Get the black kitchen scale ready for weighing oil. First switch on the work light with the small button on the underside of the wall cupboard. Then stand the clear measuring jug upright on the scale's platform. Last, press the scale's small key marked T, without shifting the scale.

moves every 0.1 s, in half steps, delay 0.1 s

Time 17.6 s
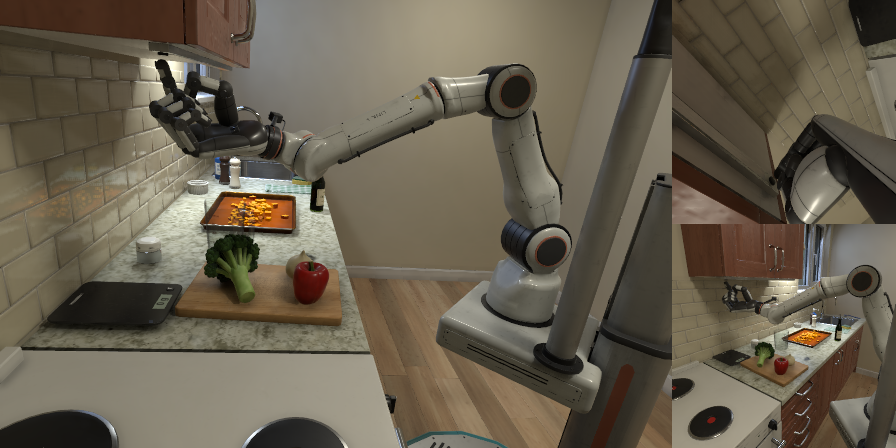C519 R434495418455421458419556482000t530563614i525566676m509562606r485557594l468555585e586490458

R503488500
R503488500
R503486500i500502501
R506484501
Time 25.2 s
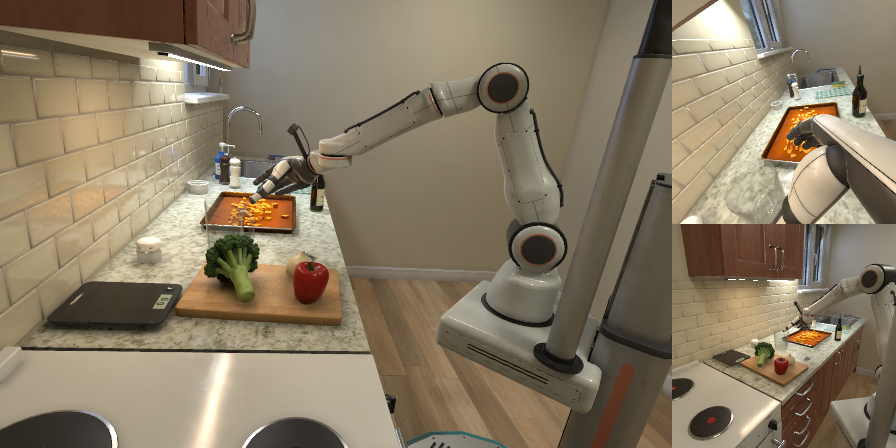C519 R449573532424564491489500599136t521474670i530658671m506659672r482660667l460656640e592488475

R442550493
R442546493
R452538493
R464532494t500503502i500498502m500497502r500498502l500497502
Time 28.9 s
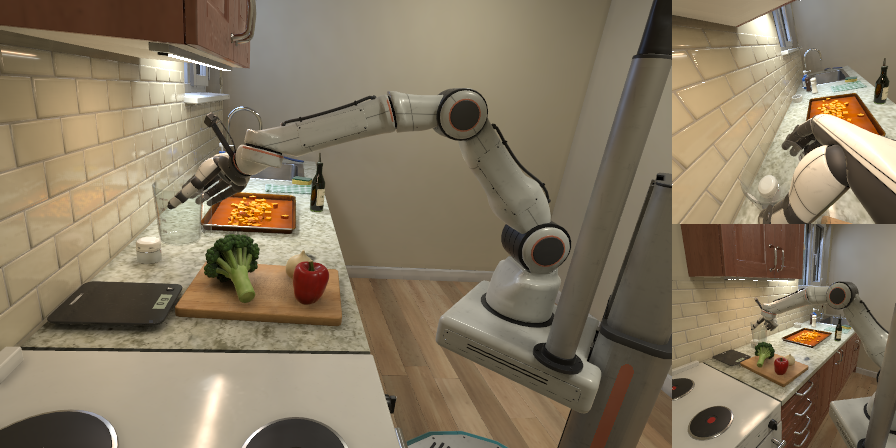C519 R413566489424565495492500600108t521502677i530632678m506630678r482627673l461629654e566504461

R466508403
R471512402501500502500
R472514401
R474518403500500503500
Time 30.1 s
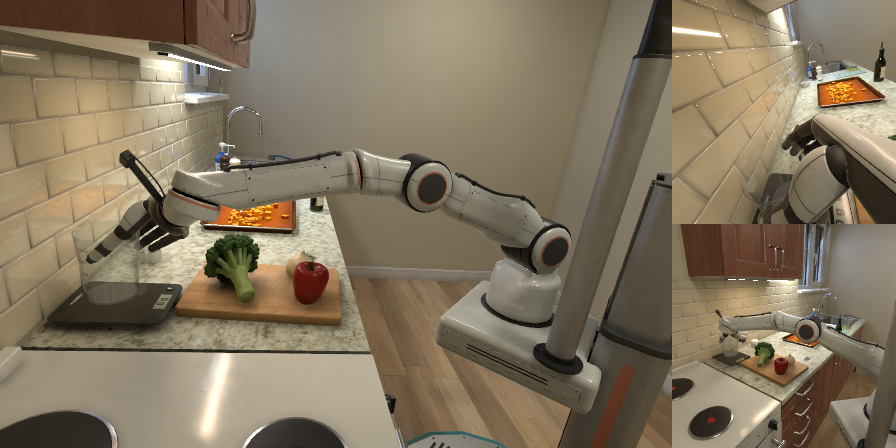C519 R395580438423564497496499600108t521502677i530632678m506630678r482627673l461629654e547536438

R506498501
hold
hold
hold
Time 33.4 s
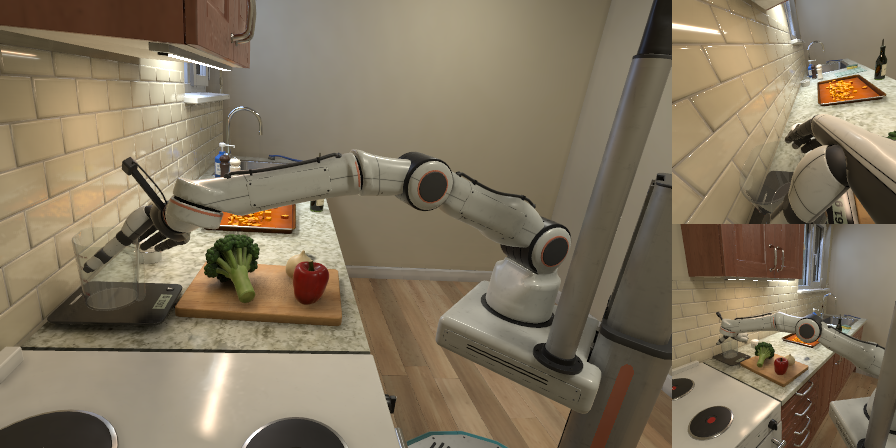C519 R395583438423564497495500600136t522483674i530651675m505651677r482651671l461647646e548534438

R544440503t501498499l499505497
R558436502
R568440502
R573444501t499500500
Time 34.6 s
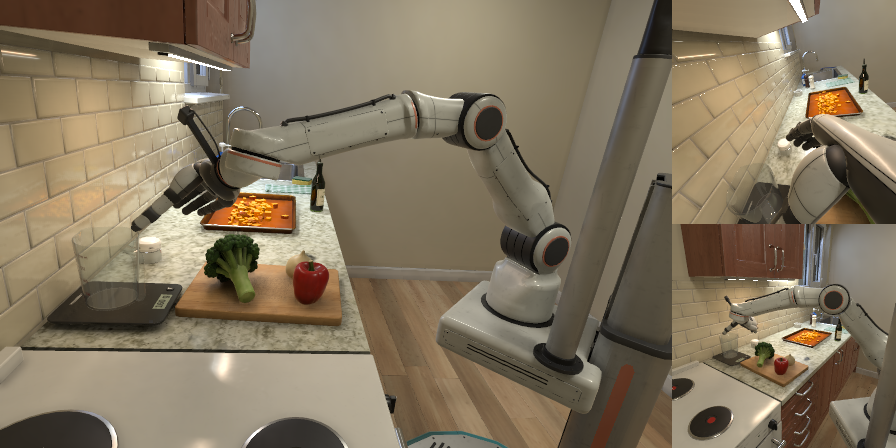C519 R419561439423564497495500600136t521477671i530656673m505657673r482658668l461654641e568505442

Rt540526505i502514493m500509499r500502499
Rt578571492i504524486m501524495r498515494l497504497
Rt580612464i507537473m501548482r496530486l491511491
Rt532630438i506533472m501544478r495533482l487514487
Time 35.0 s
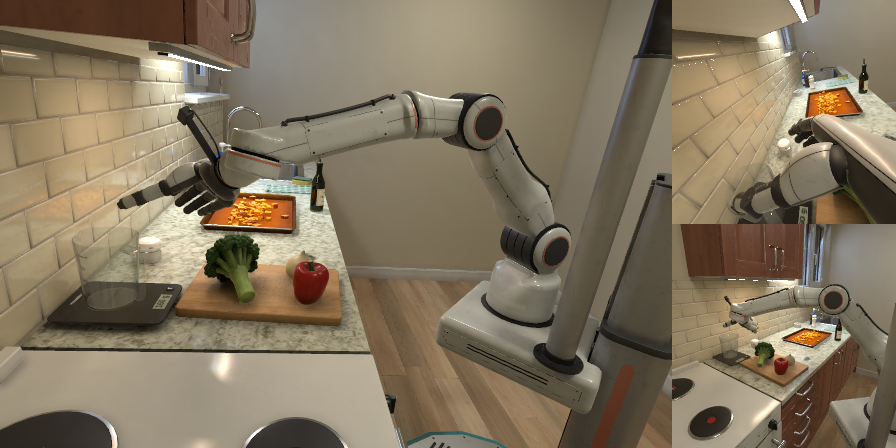C519 R419561439423564497495500600133t584521672i533675662m506675670r481668664l459655641e568505442

Rt483602444r496524484l486517483
Ri502509491m500511490r497514488l491511488
Rt482517492i501501499m500506495r498510490
Rt490500506i502491510m500481515r499496504l498504496
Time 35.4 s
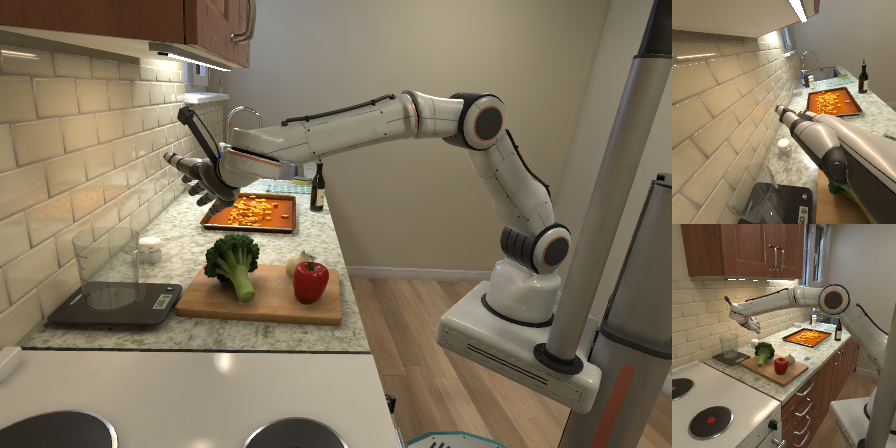C519 R419561439423564497496500600045t587642608i538704637m506714649r476700644l445669628e568505442

Rt489487516i502476522m500399530r503433530l502477515
Rt479478521i503468525m501349482r509366503l514415515
Rt469476517i502467522m501377427r510368442l523385472
Rt474482509i501478512m501445422r506426412l519416434
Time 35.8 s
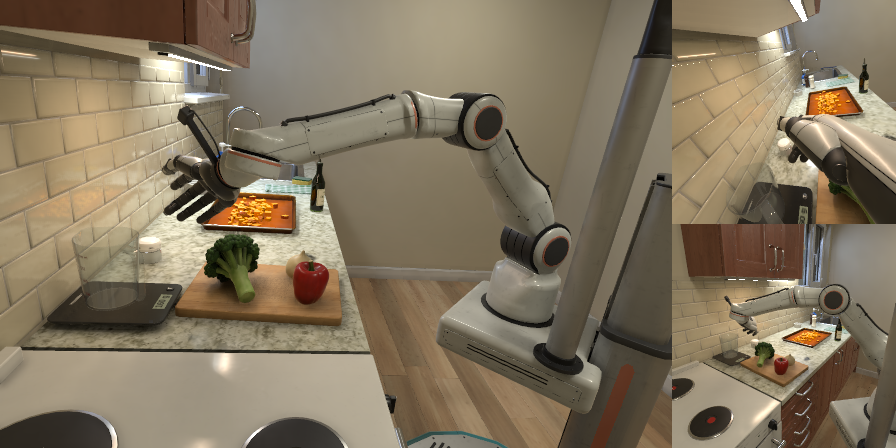C519 R419561439423564496495500600000t568626628i541675662m507581657r483594663l454609649e568505442

Rt485493501i500486507l512471438
Rt496496500m500499490l504500473
Rt499496502m500501492l501501493
R504502499499500498500m500501494r500500499
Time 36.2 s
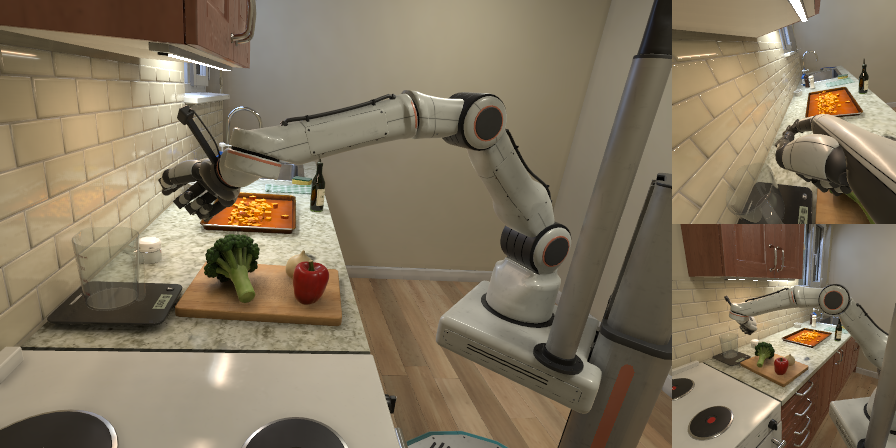C519 R419561439423564497495500600000t548615632i541657672m507556596r486553584l469553579e568505442

R506508498499500496500t499497502l500501499
R508518497500500490500t499499500
R510534493499500481500
R513550491498500474500
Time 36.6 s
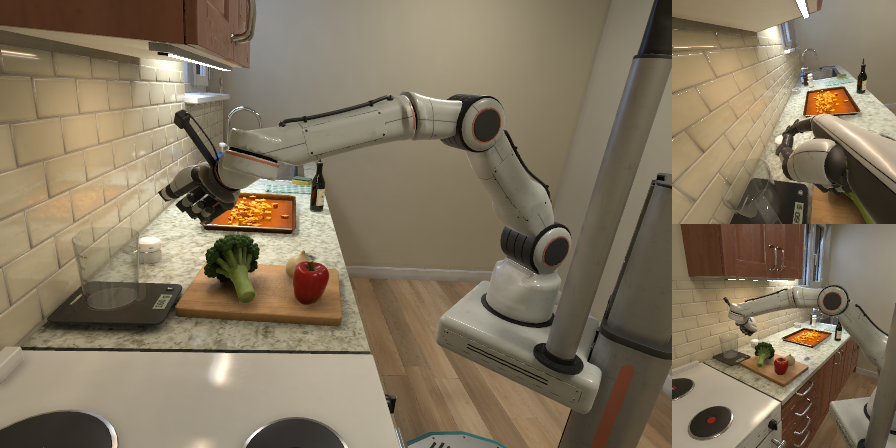C519 R420565438427569496495500600000t546611634i541656672m507557591r486553584l469554578e567506442

R518562487498500470500
R519568486496498468500
R519572486495496466500
R518574487495494466500
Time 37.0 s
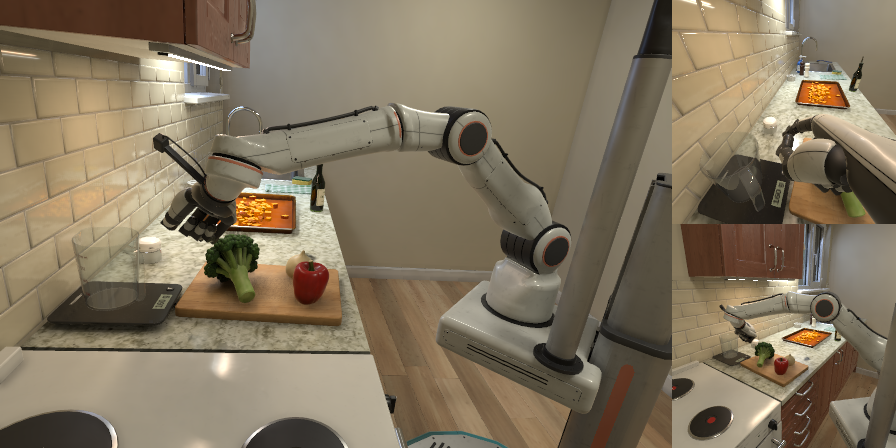C519 R424580435445584494495504600000t546611634i541656672m507557591r486553584l469554578e562512440

R512576489495492466500
R506572491493490470500
R500562493492488476500
R496546495493488483500
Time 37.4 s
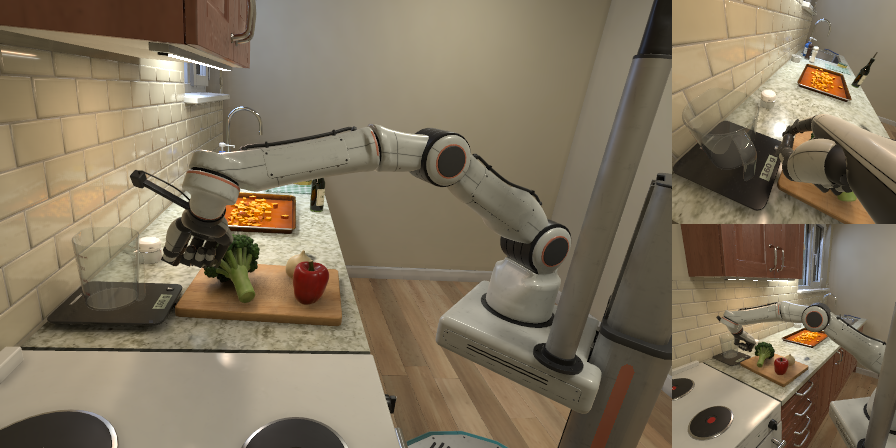C519 R427597432468594488491509599000t546611634i541656672m507557591r486553584l469554578e554523439

R496526498494490492500
R497512500498494497500
R501500502499498498500
hold
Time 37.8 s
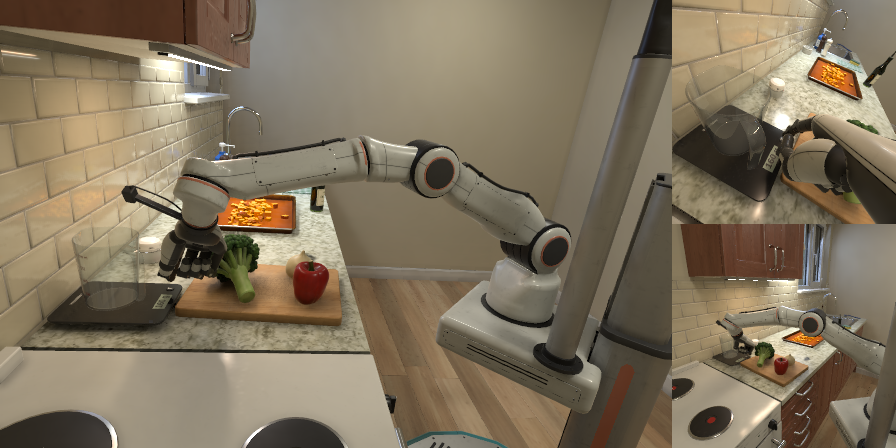C519 R426603431475595484486513598000t546611634i541656672m507557591r486553584l469554578e550529440

hold
hold
R502500499
R499504498
R499508498
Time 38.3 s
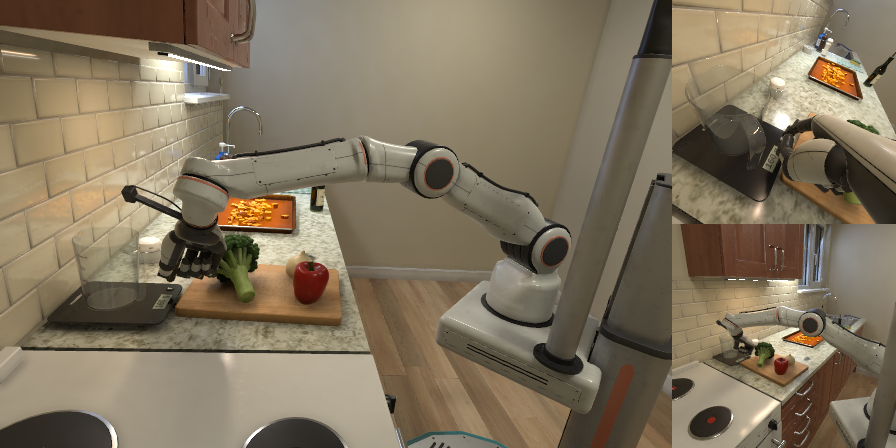C519 R425603431475595483486514598000t546611634i541656672m507557591r486553584l469554578e550529440

R500508497
R502506499
R502506499
R503508500
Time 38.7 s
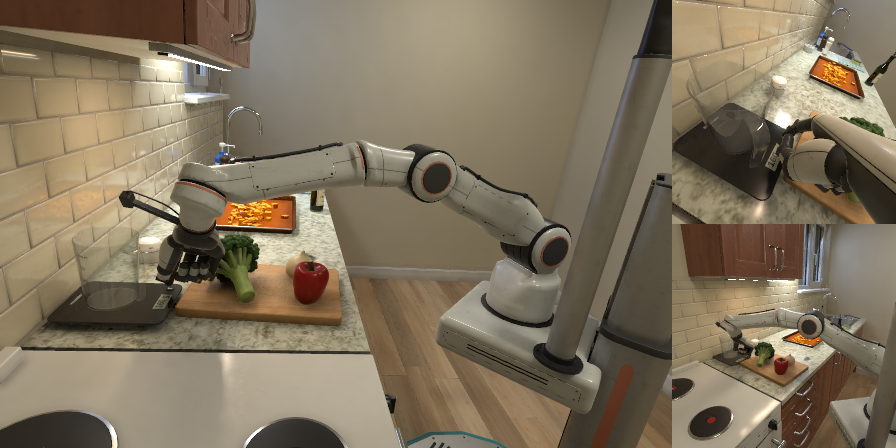C519 R425605430475595483486513598000t546611634i541656672m507557591r486553584l469554578e549531439

R503510500
R503510500
R503508500
R503508500
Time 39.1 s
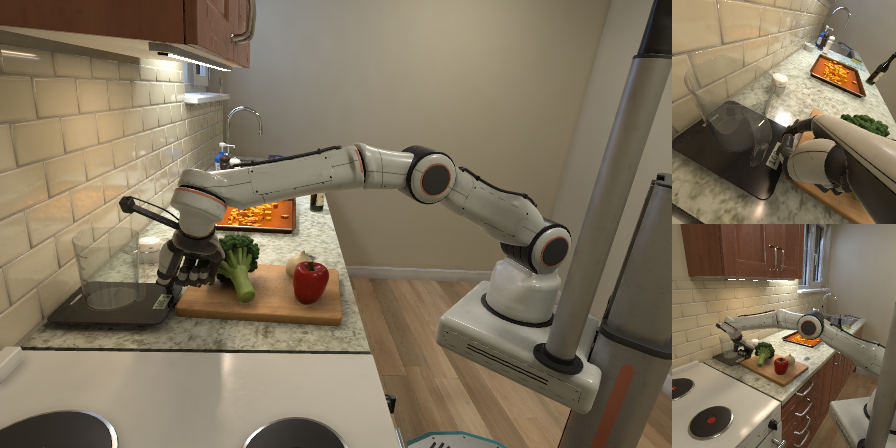C519 R425608430475595483486513598000t546611634i541656672m507557591r486553584l469554578e548532439

R503510500i499500500
R503498500
hold
Ri499499501
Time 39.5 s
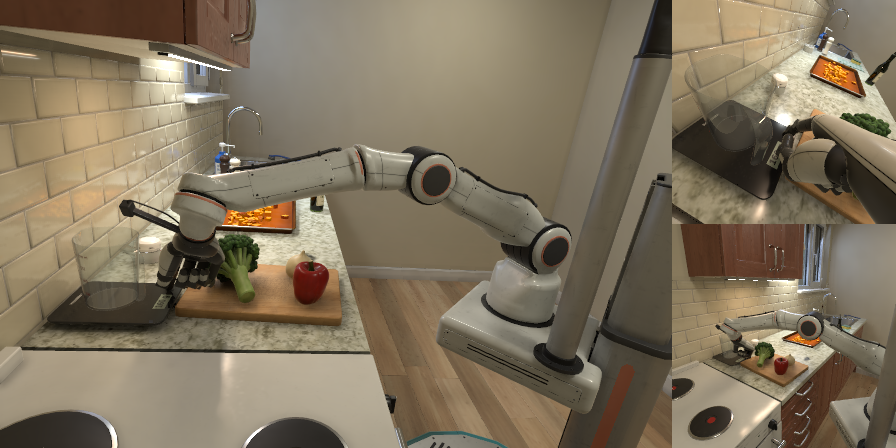C519 R425608430475595484486512598000t546611634i541657672m507557591r486553584l469554578e548532439

R504498502
hold
Ri499499500
R503496500i499500500
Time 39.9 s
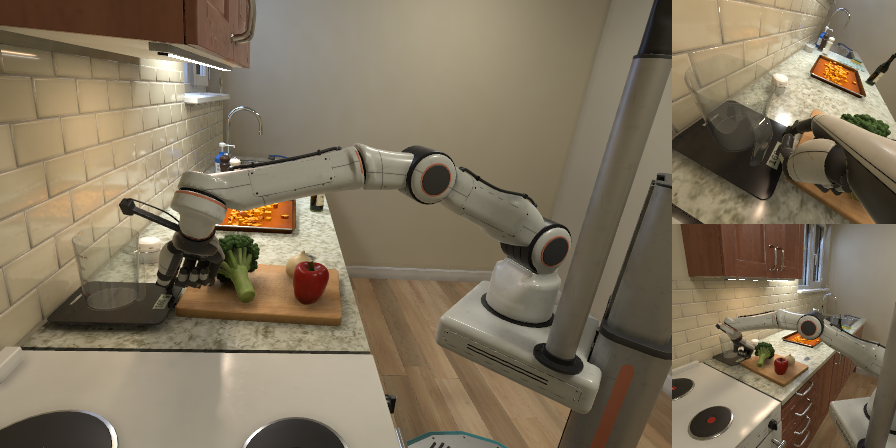C519 R425608430475595484485513598000t546611634i541656673m507557591r486553584l469554578e549532439

R503486500
R503472500i499499500
R506446501498500504500i500499500
R511424502498500507500
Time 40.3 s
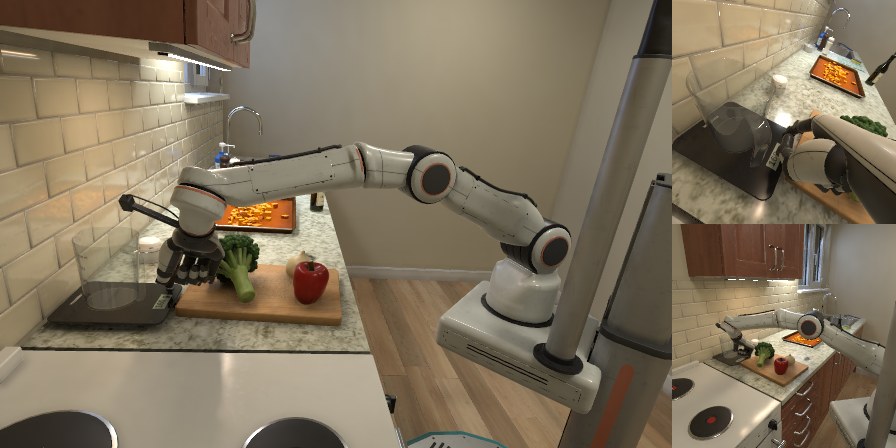C519 R424605430475595483486513598000t546611634i540656673m507557591r486553584l469554578e549531439

R518410504496500515500i501501500
R526410506495500521500
R532408506493500528500
R535406507491500531500
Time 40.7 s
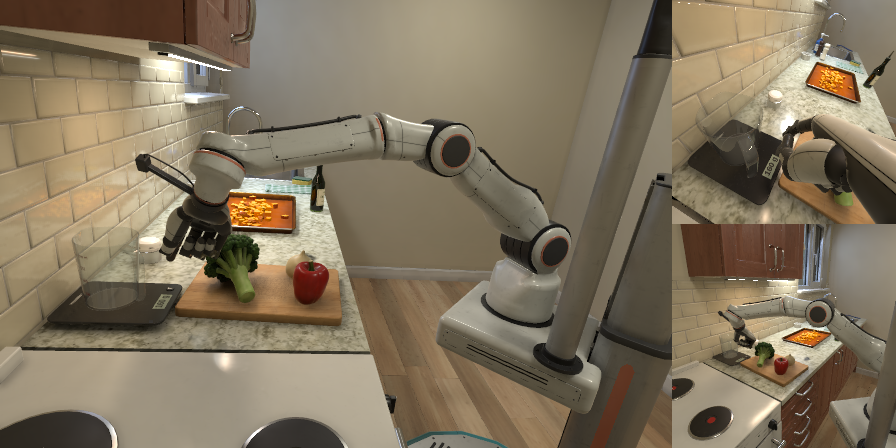C519 R427588431465592481484514598000t546611634i541656673m507557591r486553584l469554578e558516442

R538408507491500531500
R536412508492500530500
R529430506493500525500
R520452503496502515500
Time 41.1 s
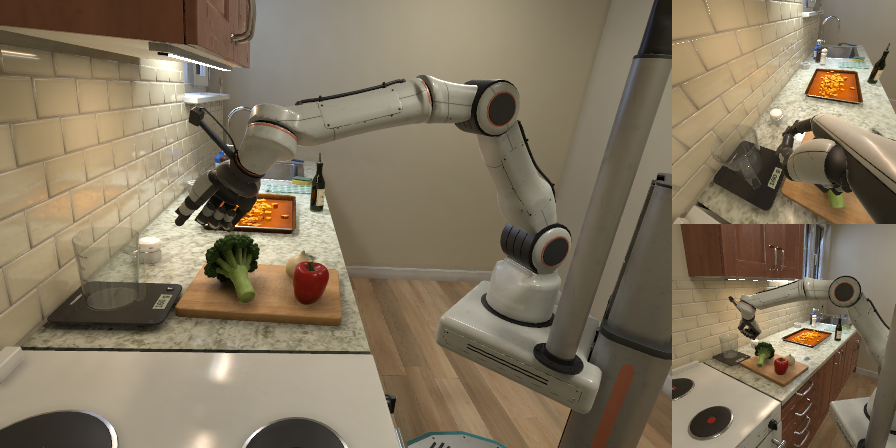C519 R433567432444579475480516597000t546611634i541656673m507557591r486553584l469554578e577497447

R510476503499502508500
R503490500500500503500
hold
hold
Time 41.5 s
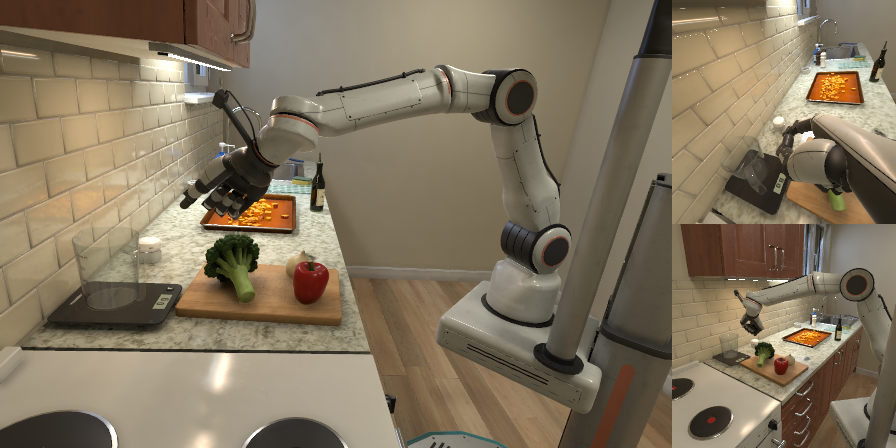C519 R435561432437573474479516596000t546611634i541656673m507557591r486553584l469554578e583493449

hold
R504498502t500496506i499499500m500500502
Rt498471528i496497502m500497521r500497507l501498503
Rt490433544i492495504m499522565r499503549l503492523
Rt481397536i490490505m499562581r496540582l499515563
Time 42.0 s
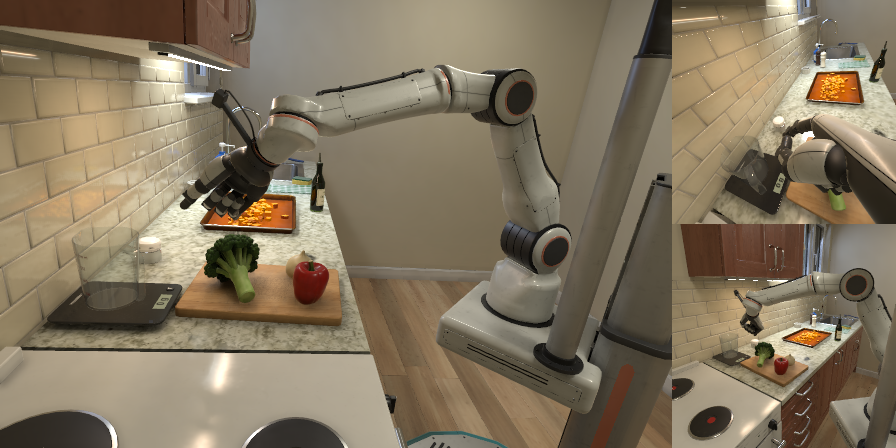C519 R435561432438574474479517596000t546609638i540655673m507557592r486553584l469554578e583493449

Rt482413516i493495503m498590560r496589577l490566571
Rt485442498m499570522r498584539l489598540
Rt492472494l495570507
Rm500512499r500522497l499532492
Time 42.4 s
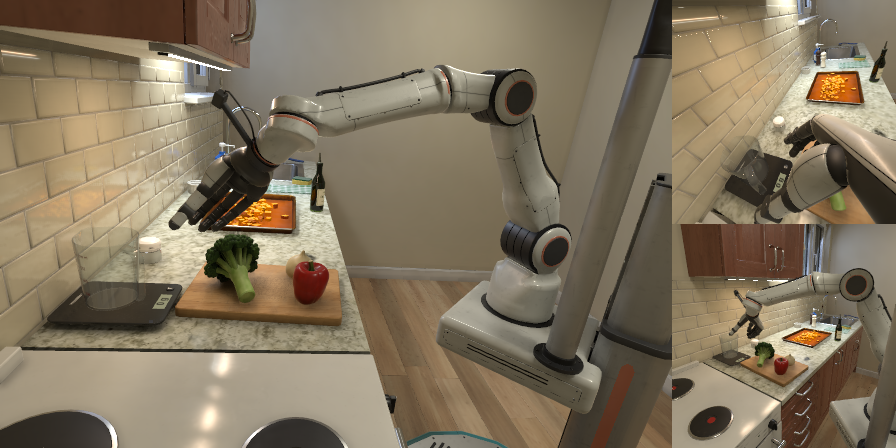C519 R435561432438574474479517596113t528504680i530648677m506628679r482612675l465590653e583493449

Rm500505499r499513498l500511495
hold
hold
hold
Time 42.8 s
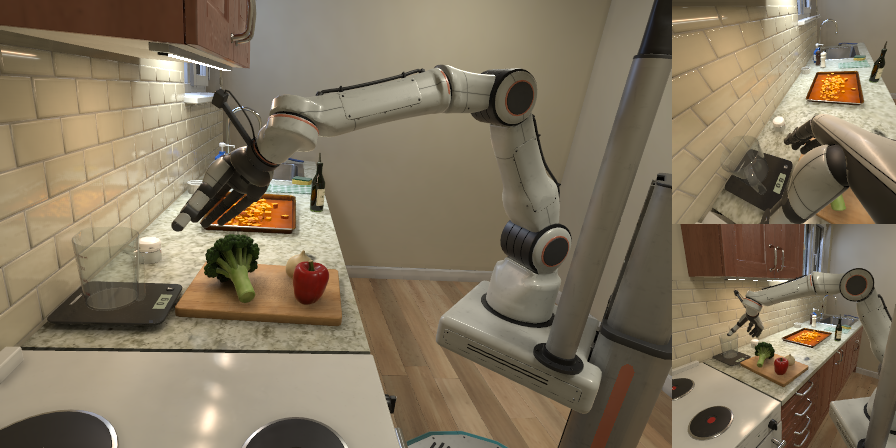C519 R435561432438574474479517596136t522485675i530647677m506649678r482649673l460646647e583493449

hold
hold
hold
hold
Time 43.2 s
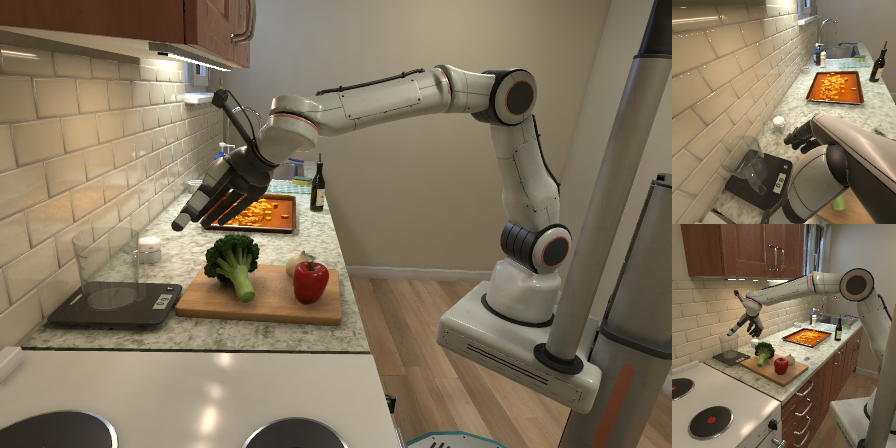C519 R435561432438574474479517596136t522485675i530647677m506649678r482650673l460646646e583493449

hold
R503498500
hold
hold
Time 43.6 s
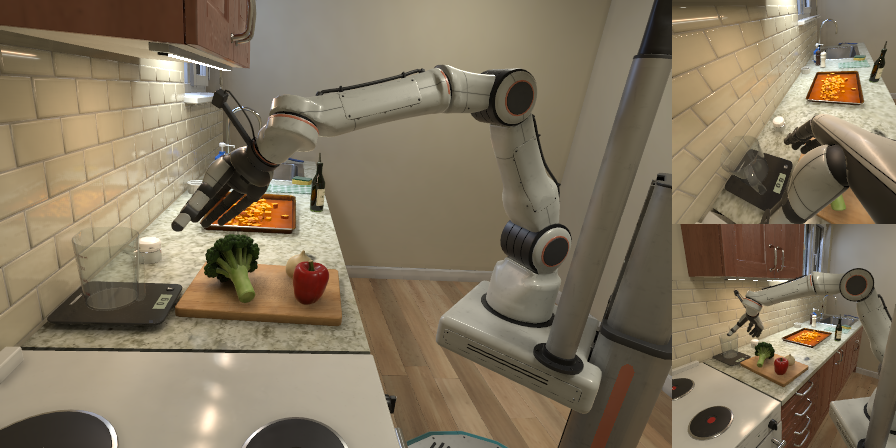C519 R435561432438574474479517596136t522485675i530647677m506649678r482650673l460646646e583493449

done
